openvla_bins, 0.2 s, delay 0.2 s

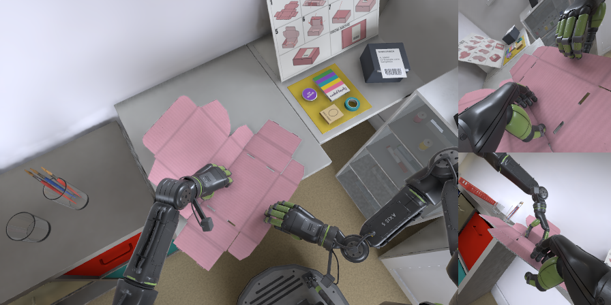R 126 201 885, -55 5 83, -70 -57 -43, 30, tips 15 24 124, 21 69 125, 4 70 125, -12 70 121, -28 71 110. L -37 112 913, 0 34 94, -78 59 -22, 50, tips 14 -16 124, 21 -81 125, 4 -80 125, -12 -82 122, -28 -82 109. Base. Camera 903, -2 -38 -92

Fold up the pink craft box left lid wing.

128 127 128 128 128 128 82 128 128 128 128 128 128 128 128 128 128 128 128 128 128 128 128 128 128 128 128 128 133 128 129 128 128 129 128 128 128 128 128 129 128 128 128 128 128 128 128
